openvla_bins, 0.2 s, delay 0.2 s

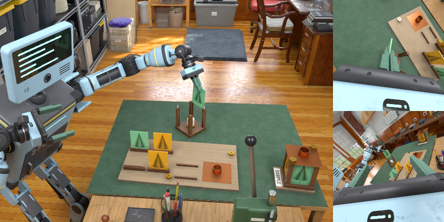R -348 31 1093, 82 -26 50, 52 72 -47, 110. L 169 -110 1628, 41 91 2, -77 35 -52, 2. Base. Camera 1028, -2 -84 -54

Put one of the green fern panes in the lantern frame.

128 128 128 128 128 128 255 128 129 129 125 128 129 0 128 128 128
